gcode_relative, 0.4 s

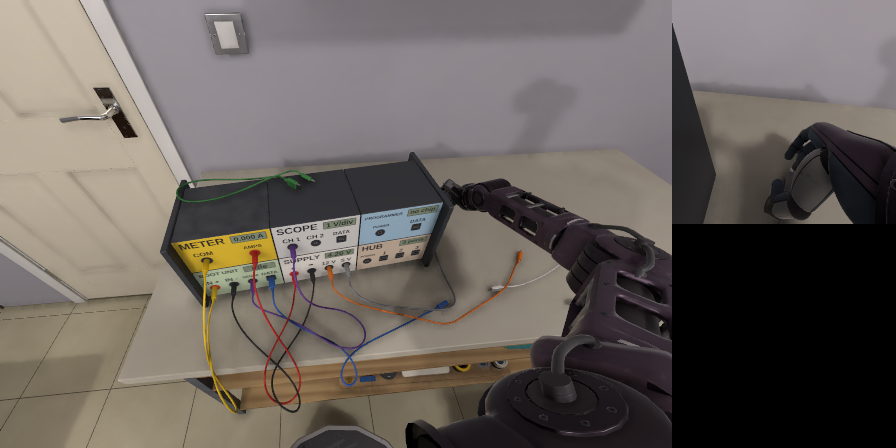R 549 -495 836, 34 37 -86, 74 -67 0, 16, tips 14 19 91, 14 60 91, 5 36 62, -8 34 55, -18 32 49. Base. Head -22 47. Camera 125 -33 1363, 63 -25 -73, -37 -93 0

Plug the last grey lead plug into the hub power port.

G91 G1 X-17.7 Y-13.8 Z22.9 A3.0 B-2.7 C-21.2 S2.7
M100 (thumb) 0.5 6.3 -2.1
M100 (index) 1.2 -8.0 -2.4
M100 (middle) -0.5 0.0 -1.2
